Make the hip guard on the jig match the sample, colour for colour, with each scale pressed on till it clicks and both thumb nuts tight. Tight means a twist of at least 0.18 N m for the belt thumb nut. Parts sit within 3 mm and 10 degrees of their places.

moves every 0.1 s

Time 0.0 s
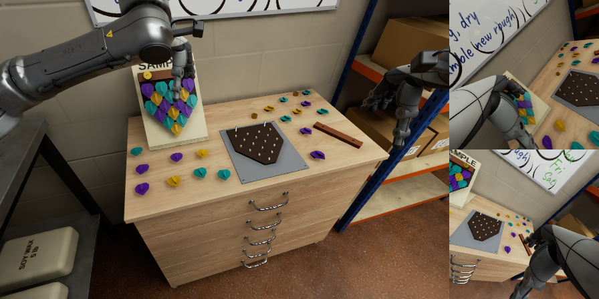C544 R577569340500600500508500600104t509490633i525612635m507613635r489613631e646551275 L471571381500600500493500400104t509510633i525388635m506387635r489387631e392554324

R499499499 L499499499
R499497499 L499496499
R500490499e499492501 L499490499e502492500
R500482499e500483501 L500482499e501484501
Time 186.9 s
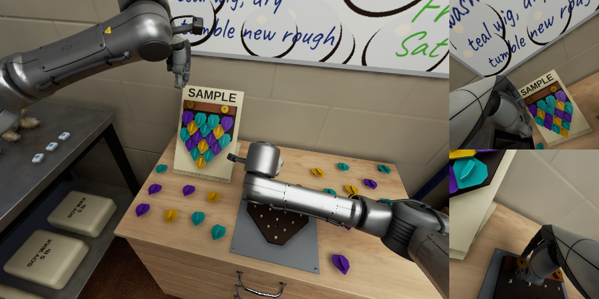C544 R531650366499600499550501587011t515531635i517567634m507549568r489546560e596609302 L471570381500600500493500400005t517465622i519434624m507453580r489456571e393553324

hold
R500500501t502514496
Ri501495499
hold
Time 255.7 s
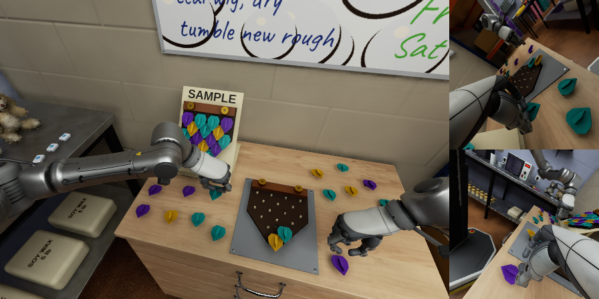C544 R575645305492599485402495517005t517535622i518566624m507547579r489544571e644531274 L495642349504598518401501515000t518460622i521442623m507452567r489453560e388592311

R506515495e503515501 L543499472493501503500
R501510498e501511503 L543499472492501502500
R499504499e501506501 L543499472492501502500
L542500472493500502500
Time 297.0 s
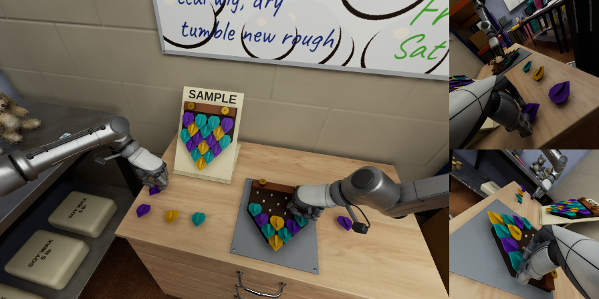C544 R557654337503600509407500538000t518539621i519558622m507548568r489547560e634545294 L440657362504600493404505526003t517463622i519435623m507454579r489457571e375588302

R503501501t500499500i500501500 Li500504500
R502498501 Lt501495500i501505500
R502493500t500499500i500501500 L501499499t501496500
R501487499t500498500i500501500 Lt500501500i499500500
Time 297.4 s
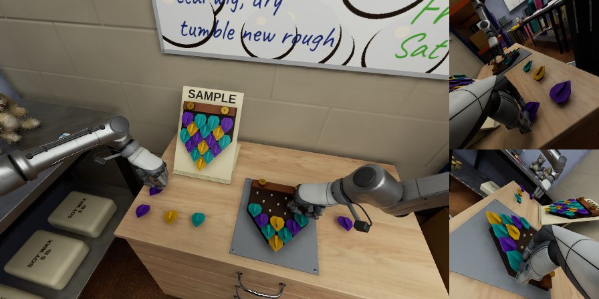C544 R557652336504600509408500538000t518538621i519560623m507548568r489547560e634543293 L439657362504600493404505526000t518459622i519438624m507454579r489457571e375588301

R506481497499499501500i500502500m500500501 L500499498t501492497i501508496m500499499r500500499
R518474497498497501500i499505501m500499506r500498505 L500498498t502483492i503516490m500500497r500500497
R533477497497495502500t500499501i499505501m500498508 L500494499t503476488i505522486m500500496
R547488497495494504500m500498508r500499506 L500489499t502477489r500500497
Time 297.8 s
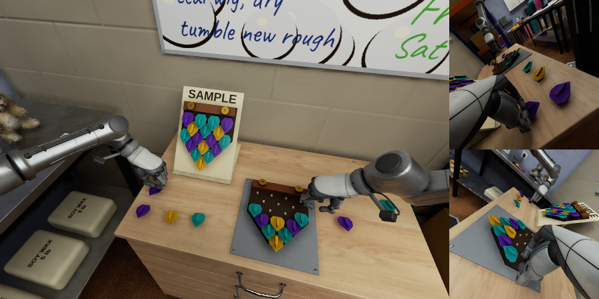C544 R567643336501600506406499533003t517536622i519565624m507547574r489545565e640537285 L440655362504600493404505526000t518458622i519439623m507453576r489457568e375587301

R554498496494493505500t500499501m500500505r500499506 L503480498t503477489m500500497r500500497
R554501496494493505500i500501500m500501504r500499505 L508469498t503477489m500500497r500500497
R544506497495494503500m500500502r500499504 L519469495t503477489i505522487m500500497r500500497
R530513498496496502500m500500502r500499502 L534479491500499501500t503477488m500500497r500499497
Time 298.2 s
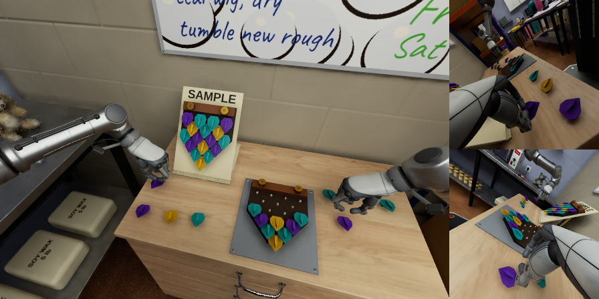C544 R588644335494600498403495524005t517536622i519566624m507547579r489544571e646542273 L445644361503600494404505526000t518457622i519439623m507453573r489457565e373583302

R516516498497498501500 L546490488499498501500t503477488m500500497r500499497
R506514499m499501501 L551496487499498501500t503477488m500500497r500499497e517506515
R501508500e497504507 L551499486500498500500t503477488m500499497r500499498e520507516
R499503499 L551499486500498500500t503477488r500499498
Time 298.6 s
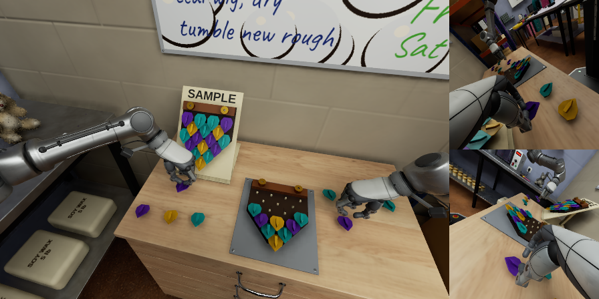C544 R591650334494600496403495523005t517536622i519566624m506547580r489543571e646546274 L468642355501600492403503523000t518458622i519439623m507453569r489455561e379584307

Rm500500501 L550499486500498500500t503477488r500498499
L550500486500498500500t503477488m500499499
L551499487500498500500t503477488
L551499487501498500500t503477488
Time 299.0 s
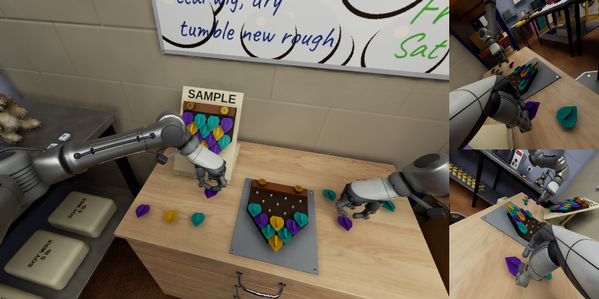C544 R590650334494600496403495523005t517536622i519567624m507547580r489543571e646546274 L491642350500600492402502520000t518458622i519439623m507451568r489453560e391589315

L551499486501498500500t503477488
L550499486500498500500t503477488
L549500486500498500500t503477488
L550499487500498500500t503477488
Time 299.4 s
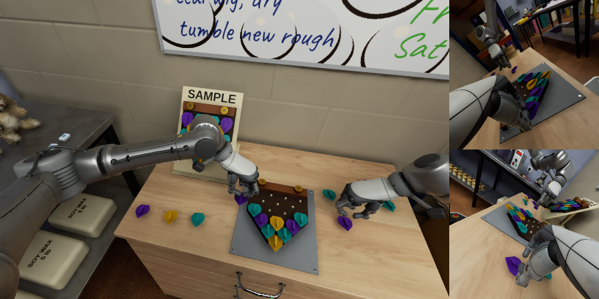C544 R590650334494600496403495523005t517536622i519567624m507547580r489543571e646546274 L513643345499600491401501517000t518458622i519439623m507451568r489453560e407594322

L548500487500498500500t503477488
L545502488501498500500t503477488
L536507490501498500500t503477488
L523513493t503477488
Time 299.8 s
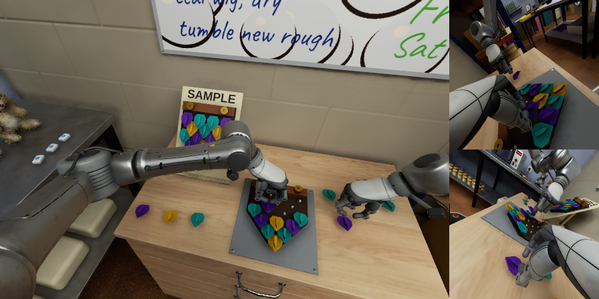C544 R590650334494600496403495523005t517536622i519567624m507547580r489543571e645546274 L532645341498600491401500515000t518458622i519439623m507451568r489453560e423597325

L511515496t503477488
L502513498t503477488
L499508499t503477488
Lt503477488
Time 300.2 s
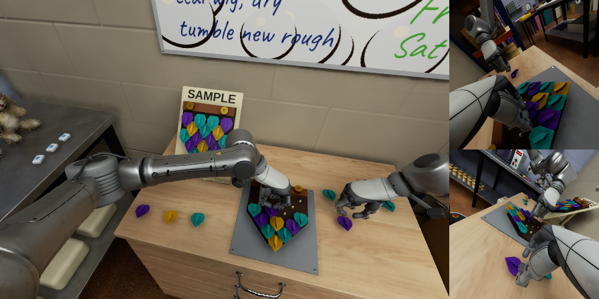C544 R590650334494600496403495523005t517536622i519567624m507547580r489543571e646546274 L534650340499600491401500515000t518458622i519439623m507451568r489453560e427600324

Lt503477488
Lt503477488
Lt503477488
Lt503477488
Lt503477488
Lt503477488
Lt503477488
Lt503477488
Lt503477488
Lt503477488
Lt503477488
R499498499 L498499499t503477488
R498498499 L497499499t503477488
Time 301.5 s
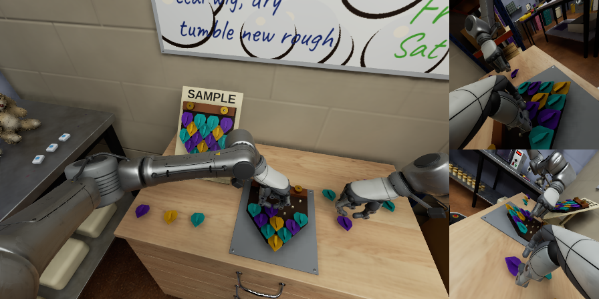C544 R590650334494600496403495523005t517536622i519567624m507547580r489543571e646546274 L533650340499600492401500515000t518458622i519439623m507451568r489453560e426600324

Lt503477488i505521487
Lt503477488
Lt503477488
R499500499 Lt503477488
R499505499 L499501499500501502500t503477488
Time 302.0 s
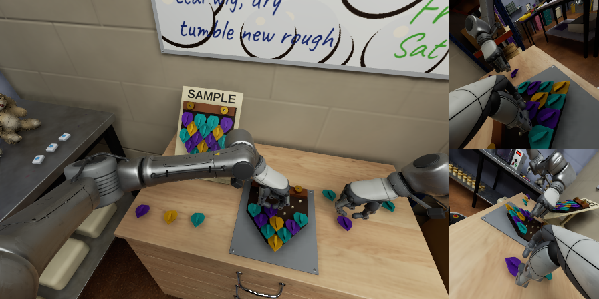C544 R590650334494600496403495523005t517536622i519567624m507547580r489543571e646546274 L533650340498600491401500515000t518457622i519439623m507451568r489453560e426600324

R498511499 L498504499501502503500t503477488
R497514499 L499505499t503477488
R498513499 L499505499t503477488
R499508500 L499505499t503477488
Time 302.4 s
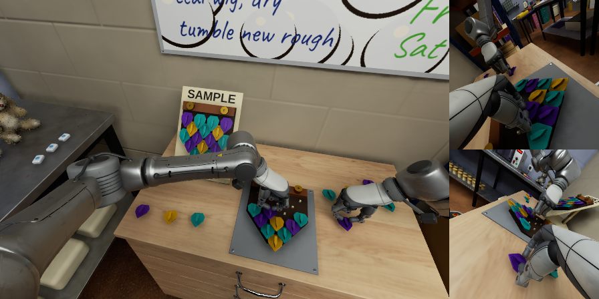C544 R589656334494600495403495523005t517536622i519567624m507547580r489543571e645550276 L533652340496600492401497516000t518457622i519439623m507451568r489453560e427600324

R498504499 L499505499t503477488
L499505499t503477488
L499505500t503477488
L499507501t502476488
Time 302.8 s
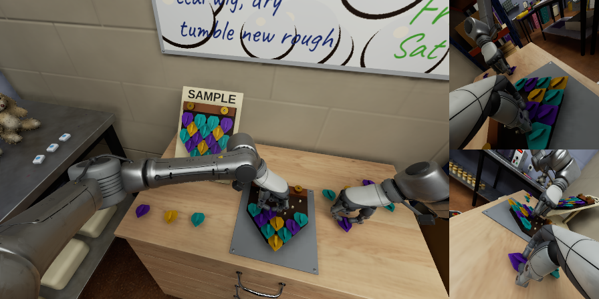C544 R589657334494600496403495523005t517536622i519567624m507547580r489543571e645551277 L533654341496600492401498516000t518458622i519439623m507451568r489453560e428601324

L499509501t502476488
Lt502476488
Lt503476489i505521487
Lt503476489
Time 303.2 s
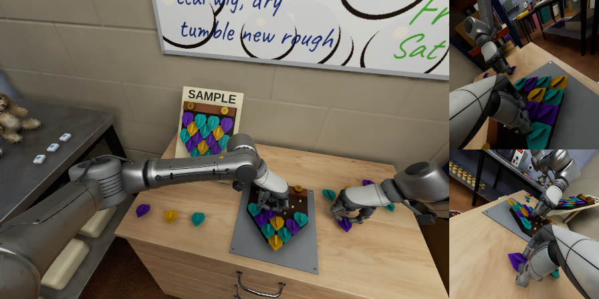C544 R589657335494600496403495523005t517536622i519567624m507547580r489543571e645551277 L533654341497600493401498516000t518458621i519440622m507451568r489453560e428602324

Lt503476489
Lt503476489
Lt503476489
R500500501 Lt503476489
Lt503476489
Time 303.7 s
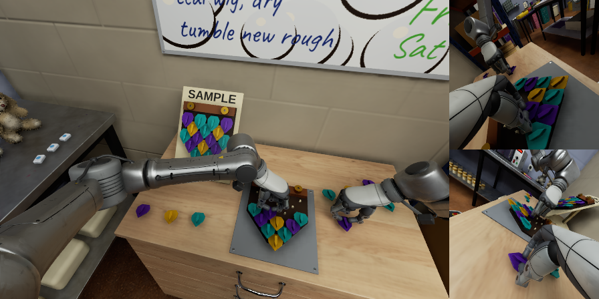C544 R590657335494600496403495523005t517536622i519567624m507547580r489543571e645551277 L533654341497600493401498516000t518459621i519440622m507451568r489453560e428602324

Rt500499500 Lt503476489
R500500500 Lt503476489
Lt503476489
Lt503476489
Lt502478490i504519489
Rt500503500i500496500 L499506501t501490497i502509496
Rt500504500i500495500 L499503501t500501500i500501500e501497502
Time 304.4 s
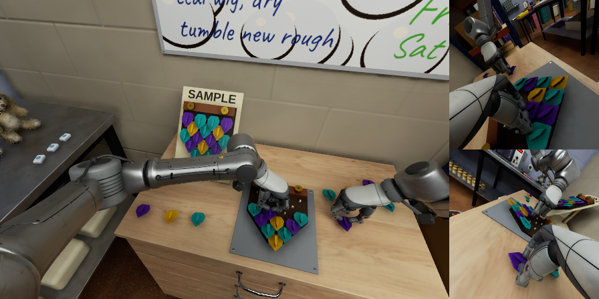C544 R590657335494600496403495523003t517536622i519565624m507547580r489543571e645551277 L533654341496600492401498516000t518459621i520440622m507451568r489453560e428602324

L498500501i500499500
Rt501504500i501495500 L498497501t500501500
Rt501504500i501495500 L498492500t500501500i500498500
Rt500499500 L498487499t500502500i500498500
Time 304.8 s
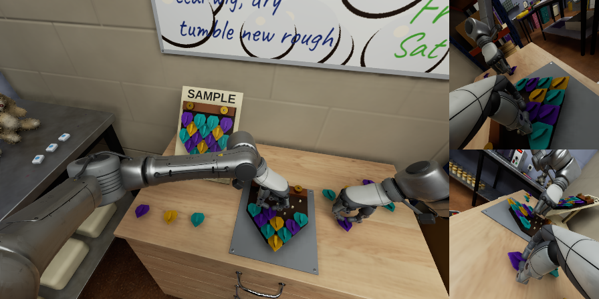C544 R589657335494600496403495523000t518540622i519561624m507547580r489543571e645551276 L533652341496600492401497516000t518461621i519438622m507451568r489453560e427600324

Rt500502499i500498499 L492480499i499498500m500500501r500501501
R499499498t501511495i502490494m500500498r500500498 L483473498500499499500t499503500i499497501m500501506r500502505
R499495499t502521491i503482489m500500496r500500497 L469477498500496499500r500501506
R498488499t502524489i504479486r500500497 L454489498500495499500t500502501m500500506r500501506
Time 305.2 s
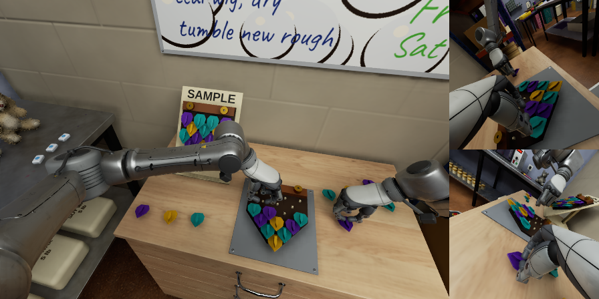C544 R589655334494600496403495523000t518541621i521560623m507547578r489543569e645550276 L523643340497600493401498512004t517464621i519435623m507453573r489455566e418596324

R496479499t502523489m500500497r500500497 L446497498500494499500i500499501m500500502r500501506
R494470500t502523489i503479486m500500497r500500497 L445499497500494499500m500500502
R481471501t503523489m500500497r500500497 L446500497500494499500m500500502r500501503
R465479502499501499500t503523489m500500497r500500497 L446500497500494499500
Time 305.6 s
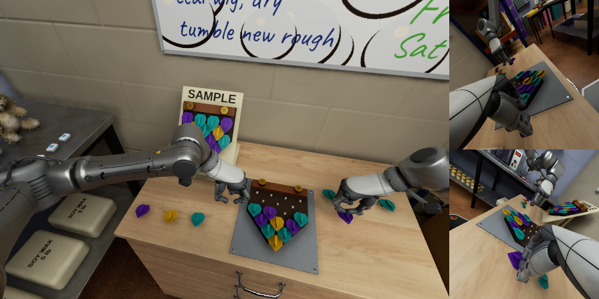C544 R584644335494600496403495524000t518542622i520560623m507547574r489543565e645543275 L500642339500600494400500503005t517464622i519434624m507452576r489456571e396595315

R455488504498502498500t503523489m500500497r500501497 L445501497500494499500m500500502
R450495505498502498500t503523489m500500497r500501497 L446501498500494498500m500500502
R449498504499502499500t503523489m500500497r500501497 L446501498500494499500m500500502
R450499503499502499500t503523489m500500497r500501498 L446500497500494499500m500500502
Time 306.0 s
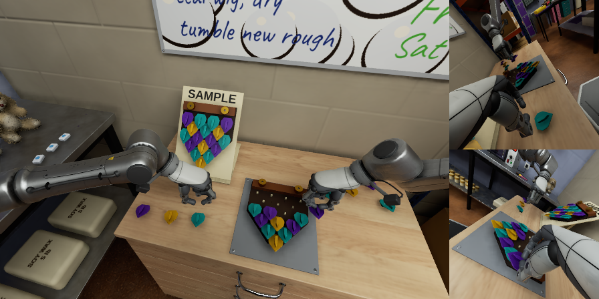C544 R563643337497600493404499527000t518542622i520560623m507547570r489545562e638540287 L476643338503600495400503494005t517464622i519434624m507453578r489457571e376590301

R454501503499502499500t503523489m500501498 L449500497500494499500m500500502
R458503503499502499500t503523489m500501498r500502499 L453502497500495499500
R469508502t503523489m500501499 L464509498500496499500m500500502
R482514501t503523489 L477515499
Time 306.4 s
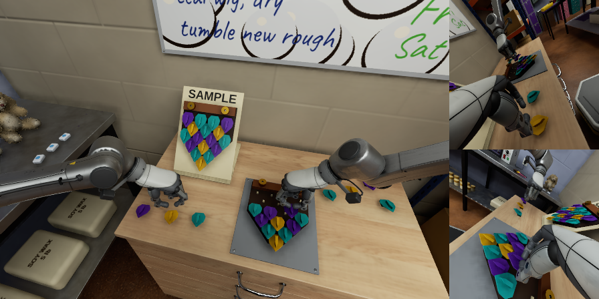C544 R547645338498600492404501529000t518542622i520560623m507548568r489547560e628539300 L459646337506600496401505486005t517464622i519434624m507453580r489457571e363582287

R493515499t503523489 L490515499500499500500
R499511499t503523489 L498511499
R500506499t503523489 L500506499
R500501499t503523489
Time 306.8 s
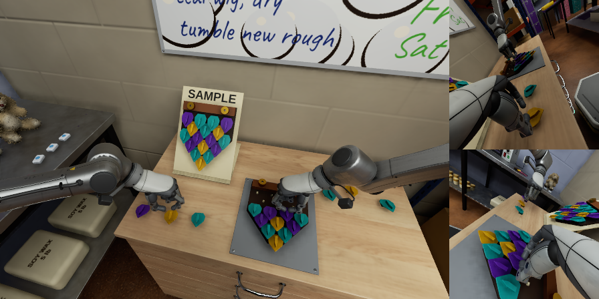C544 R545650338498600492404500529000t518542622i520560623m507548568r489547560e626544302 L456650337506600496401505486005t517464622i519434624m507453581r489457571e361583284

Rt503523489
Rt503523489
Rt503523489
Rt503523489
Rt503523489
Rt503523489
Rt503523489
Rt503523489
Rt503523489
Rt503523489
Rt503523489
R501499498t503523489 L501500499
